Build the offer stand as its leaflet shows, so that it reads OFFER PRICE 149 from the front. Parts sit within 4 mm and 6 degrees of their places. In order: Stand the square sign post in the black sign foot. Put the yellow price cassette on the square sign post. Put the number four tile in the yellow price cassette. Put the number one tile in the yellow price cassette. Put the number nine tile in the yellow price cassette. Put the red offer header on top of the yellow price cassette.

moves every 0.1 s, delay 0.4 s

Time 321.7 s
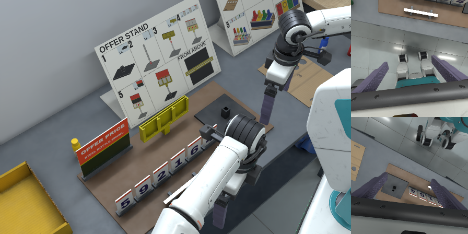C551 R565722439500600500449500414128e640650443 L531727369500600500551500586128e491668306

hold
B504500494
B515500480
B529499462
B538498449
R500501502 L499501503 B541498445
B537498450
B527499464
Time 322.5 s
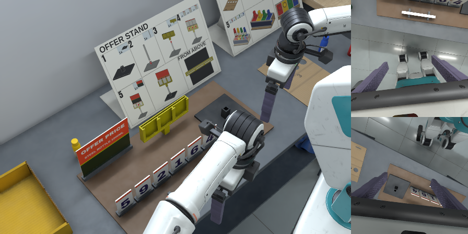C551 R567722443500600500444500417128e642650443 L529727376500600501556500583128e485668316

R500500499 B513500483
L500499497
R500499498
hold
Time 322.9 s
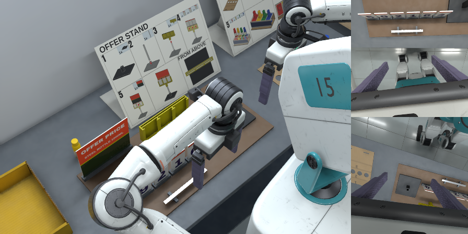C551 R570722457500600500432500426128e645650445 L522727396500600500568500574128e470668342

hold
hold
hold
hold
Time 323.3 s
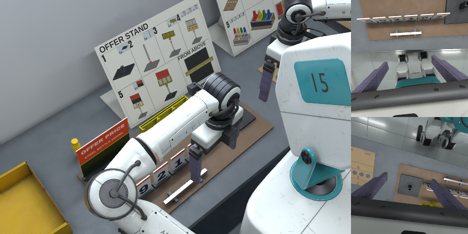C551 R570722457500600500432500427128e644650445 L522727396500600500568500573128e470668343

hold
R501499502500502501500
R502498504499505502500
R503497506499509504500
R504497507499511505500
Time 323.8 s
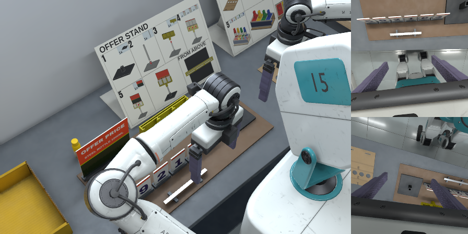C551 R570722457500600500432500427128e644650445 L522727396500600500568500573128e470668343

R506496508498513506500
R506496510497516507500e520512496
R506496511496518509500e521514496
R506496511494520510500
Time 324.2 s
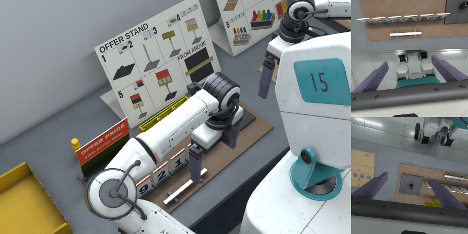C551 R571721459496600499425496434128e649653445 L522727396500600500568500573128e470668343

R505497511493521510500
R504499510491522510500
R502500509490522510500e520529502
R499501508488521511500e518533504
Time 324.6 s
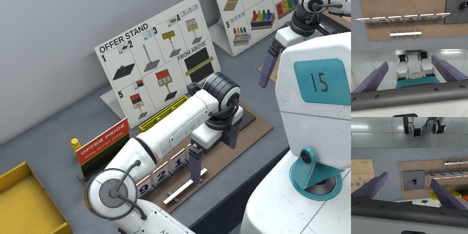C551 R574719463482598496412483455128e659660444 L522727396500600500568500573128e470668343

R495502506486520511500e514534506
R491503504484519510500e510535509
R487503501483518509500e505536512
R483503499482516508500e501534513
